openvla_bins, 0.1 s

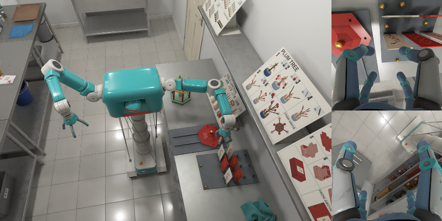R -578 102 1368, 0 59 81, 99 -13 10, 126, tips 0 -73 123, 72 0 123, 0 72 123, -72 0 123. L 404 206 1518, 0 68 73, 78 45 -43, 62, tips 0 38 123, 38 0 123, 0 -38 123, -38 0 123. Base. Camera 2451, 0 -59 -81

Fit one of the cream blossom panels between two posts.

128 128 128 128 128 128 255 128 128 128 128 128 128 128 128 128 128 128 128 128 128 128 128 128 128 125 128 128 128 128 128 128 128 128 128 128 128 128 137 128 128
